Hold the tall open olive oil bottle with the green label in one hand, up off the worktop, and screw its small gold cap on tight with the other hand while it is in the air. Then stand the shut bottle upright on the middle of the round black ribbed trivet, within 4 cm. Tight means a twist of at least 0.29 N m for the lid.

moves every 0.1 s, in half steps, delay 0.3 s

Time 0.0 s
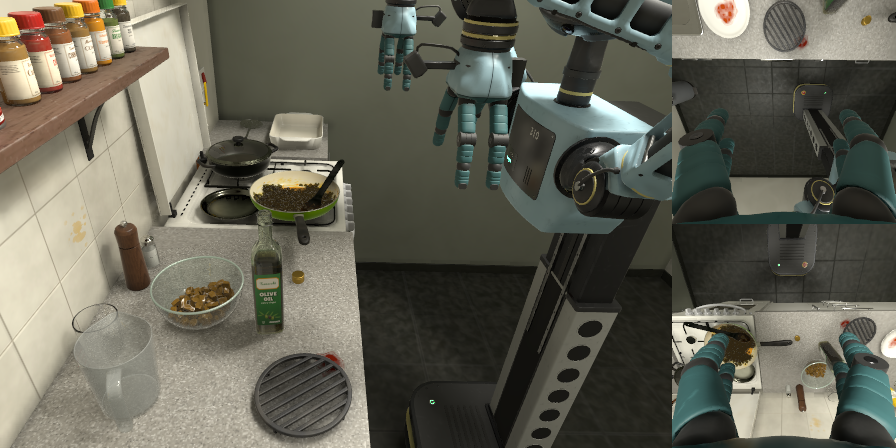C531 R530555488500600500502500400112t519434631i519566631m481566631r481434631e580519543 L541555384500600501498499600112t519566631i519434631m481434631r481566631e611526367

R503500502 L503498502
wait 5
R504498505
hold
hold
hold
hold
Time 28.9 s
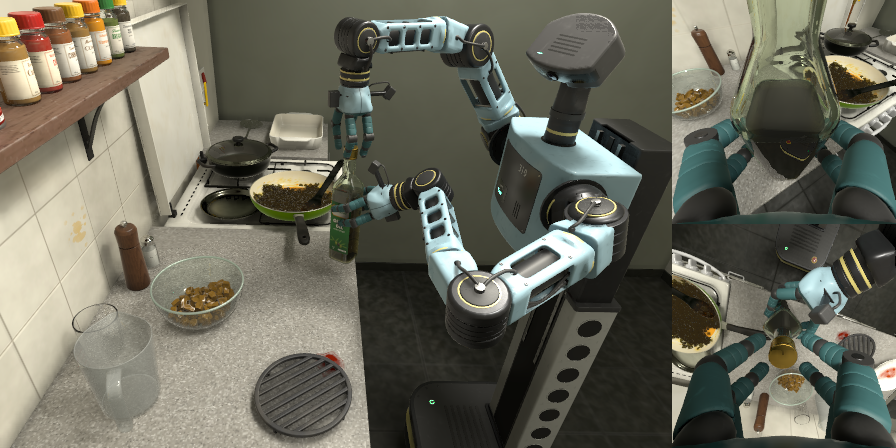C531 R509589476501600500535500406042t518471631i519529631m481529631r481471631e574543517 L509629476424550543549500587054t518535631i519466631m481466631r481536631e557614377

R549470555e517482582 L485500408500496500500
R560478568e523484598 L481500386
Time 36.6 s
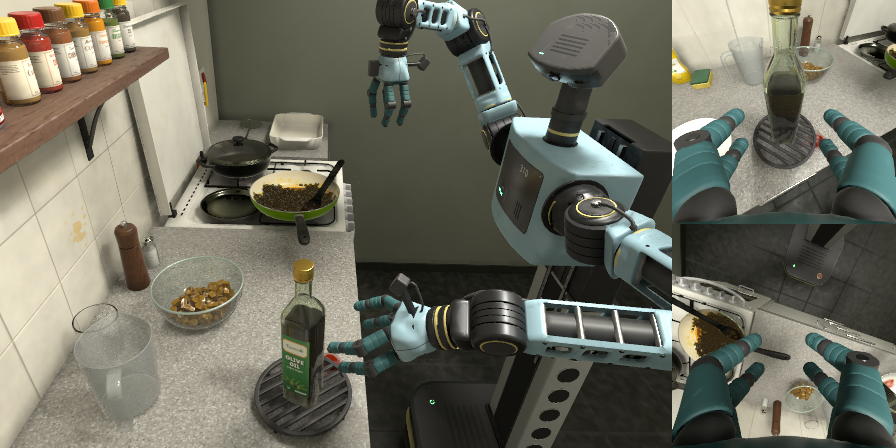C531 R530580501501600500535500406045t518469631i519530631m481530631r481469631e582542554 L510627374421550536541500591082t519549631i519451631m481451631r481549631e630592345

hold
hold
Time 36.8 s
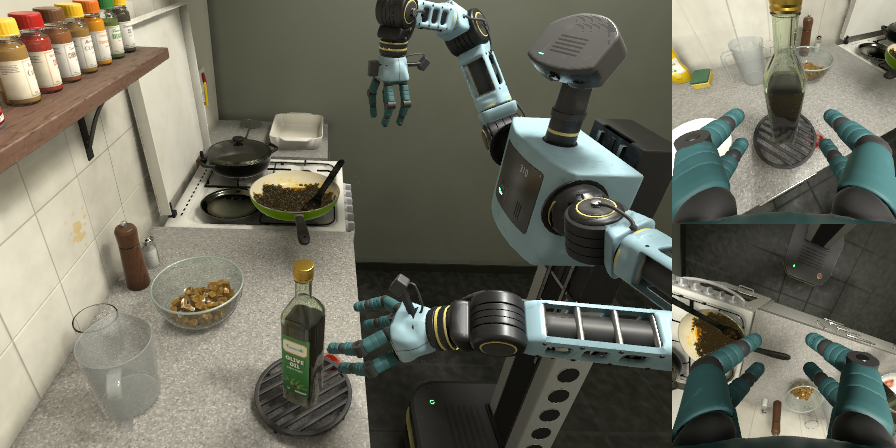C531 R530580501501600500534500406045t518469631i519530631m481530631r481469631e582542554 L510627374421550536541500591082t519549631i519451631m481451631r481549631e630592345

hold
hold
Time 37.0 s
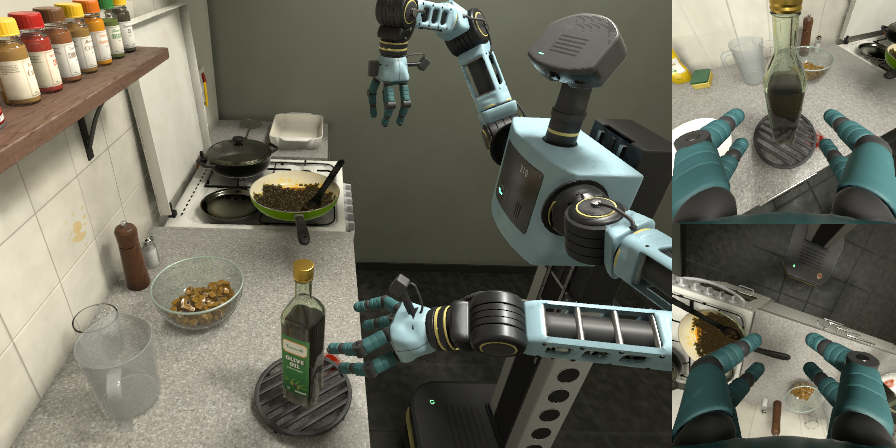C531 R530580501501600500534500406045t518469631i519530631m481530631r481469631e582542554 L510627374421550536541500591082t519549631i519451631m481451631r481549631e630592345

hold
hold
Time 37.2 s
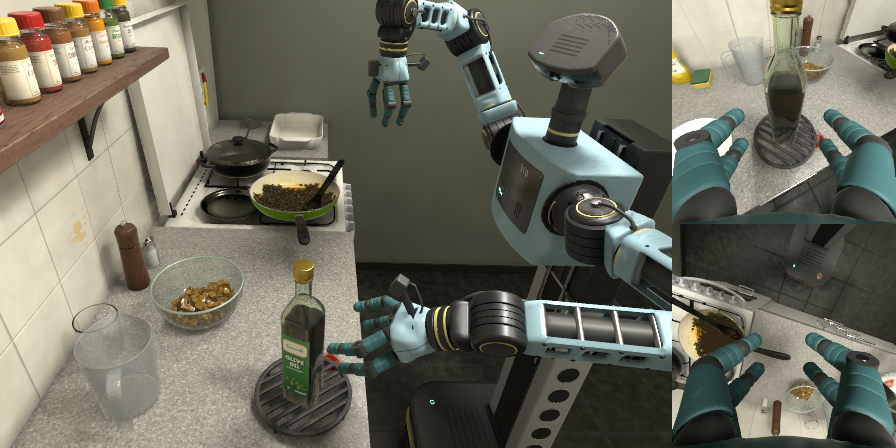C531 R530580501501600500534500406045t518469631i519530631m481530631r481469631e582542554 L510627374421550536541500591082t519549631i519451631m481451631r481549631e629592345

hold
hold
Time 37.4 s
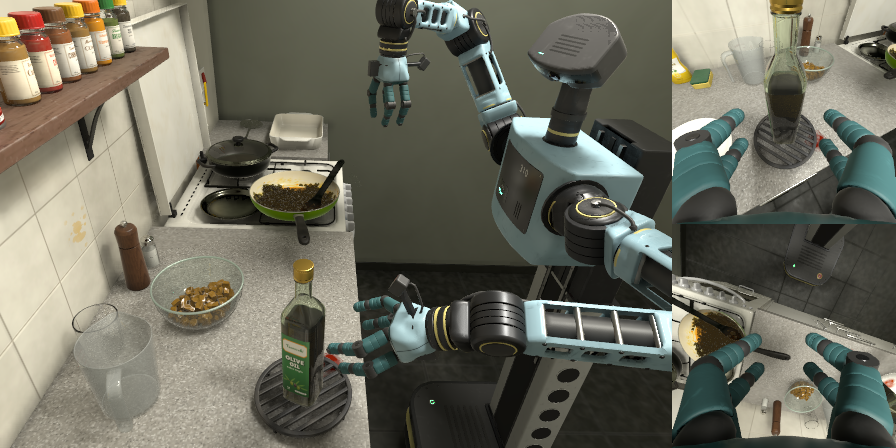C531 R530580501501600500534500406045t518469631i519530631m481530631r481469631e582542554 L510627374421550536541500591082t519549631i519451631m481451631r481549631e629592345

done
